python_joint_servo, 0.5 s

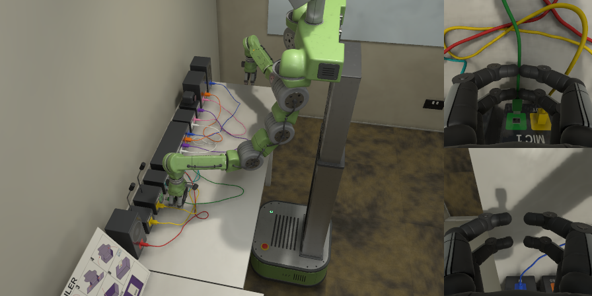R joints 50 -3 39 70 130 134 -10, 356 -521 925, 0 0 -100, -1 100 0, 14, tips 19 -15 131, 18 15 131, -18 15 131, -18 -15 131. L joints 23 11 18 72 139 122 25, 506 373 883, 4 0 -100, -1 100 0, 0, tips 18 8 132, 18 -7 132, -18 -8 131, -18 8 131. Torso joints 824. Base. Camera 17 1361 2249, 20 -69 -70, -97 -24 -4
right.servo_j([0.869, -0.058, 0.689, 1.222, 2.278, 2.338, -0.172])
right.gripper.move(0.014)
right.move_thumb(0.019, -0.015, 0.131)
right.move_index(0.018, 0.015, 0.131)
right.move_middle(-0.018, 0.015, 0.131)
right.move_ring(-0.018, -0.015, 0.131)
left.servo_j([0.402, 0.183, 0.315, 1.257, 2.426, 2.128, 0.445])
left.gripper.move(0.000)
left.move_thumb(0.018, 0.008, 0.132)
left.move_index(0.018, -0.007, 0.132)
left.move_middle(-0.018, -0.008, 0.131)
left.move_ring(-0.018, 0.008, 0.131)
torso.move(0.824)
base.move(0.000, 0.000, 0.000)

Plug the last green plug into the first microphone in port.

right.servo_j([0.868, -0.057, 0.688, 1.220, 2.278, 2.337, -0.171])
right.gripper.move(0.015)
right.move_thumb(0.019, -0.015, 0.130)
right.move_index(0.018, 0.015, 0.130)
right.move_middle(-0.018, 0.015, 0.130)
right.move_ring(-0.018, -0.015, 0.130)
left.servo_j([0.400, 0.199, 0.313, 1.248, 2.429, 2.126, 0.458])
left.move_thumb(0.018, 0.003, 0.128)
left.move_index(0.018, 0.001, 0.128)
left.move_middle(-0.018, -0.003, 0.128)
left.move_ring(-0.018, 0.003, 0.128)
